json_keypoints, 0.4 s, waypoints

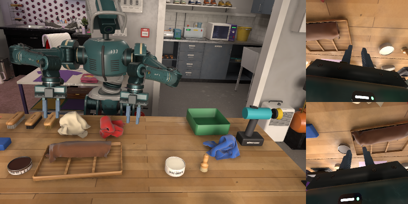R 584 -136 168, 28 -2 -96, -18 98 -7, 33. L 592 196 158, 25 -4 -97, 18 98 0, 29. Base. Camera 1351 229 604, -90 5 -43, 3 100 6
{"right": {"points": [550.2, -133.4, 283.0, 588.7, -162.0, 169.9, 579.3, -109.7, 166.0]}, "left": {"points": [561.2, 201.2, 273.8, 596.0, 219.9, 157.9, 587.4, 172.1, 157.8]}, "base": [0.0, 0.0, 0.000]}

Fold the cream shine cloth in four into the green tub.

{"right": {"points": [524.2, -112.5, 283.1, 561.1, -145.3, 170.1, 538.0, -93.5, 162.0]}, "left": {"points": [561.2, 201.1, 273.8, 596.0, 219.8, 158.0, 587.3, 172.1, 157.8]}, "base": [0.0, 0.1, 0.000]}
